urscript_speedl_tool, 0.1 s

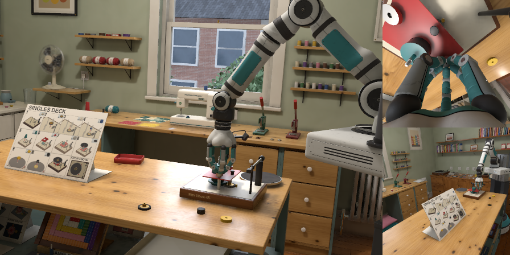R 126 419 1527, -1 100 0, -51 0 -86, 13, tips 0 -15 146, 14 -4 147, 9 13 147, -8 11 146, -14 -5 146. Base. Camera 538, 1 17 98, 100 -5 0

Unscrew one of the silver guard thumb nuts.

speedl(in_tool([0.000, 0.000, 0.000, 0.06, 0.05, -1.94]), a=5)
rq_move(225)
set_thumb([0.000, 0.000, 0.000])
set_index([-0.007, -0.011, -0.009])
set_middle([0.000, 0.000, 0.000])
set_ring([0.000, 0.000, 0.000])
set_little([0.000, 0.000, 0.000])
set_base([0.000, 0.000, 0.00])
